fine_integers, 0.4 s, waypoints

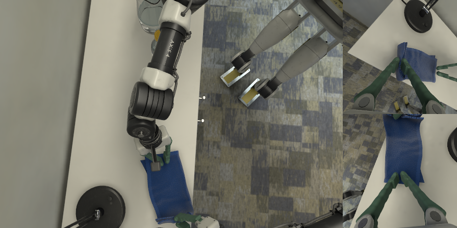R 790 10 45, 15 47 -87, 96 -30 0, 6. L 872 194 65, 38 -44 -81, -38 -88 29, 4. Camera 741 -12 859, -9 -10 -99, -76 65 1
79036,996,4481,-22314,-16454,-5922,564,87177,19376,6453,26334,-4375,6645,443

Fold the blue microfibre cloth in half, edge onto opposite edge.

80707,-314,4347,-21818,-16703,-6019,2800,87183,19361,6450,26325,-4375,6640,259
